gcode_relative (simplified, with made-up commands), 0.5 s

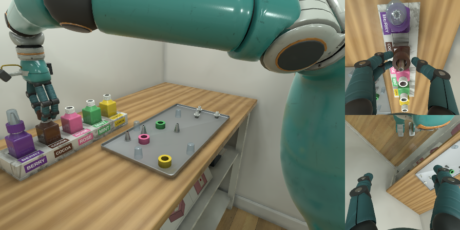R 293 -84 1162, 0 0 -100, 0 100 0, 126, tips 0 -75 146, 12 74 147, -12 74 147. L 393 692 931, 0 1 -100, 81 59 1, 38, tips 0 28 145, 12 -27 146, -12 -27 146. Base. Camera -246 528 1170, 87 -30 -39, -31 -95 3

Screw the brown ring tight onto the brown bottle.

T2 G91 G1 X-1.5 Y-0.6 Z0.1 A-0.4 B-0.3 C57.0 S38.6
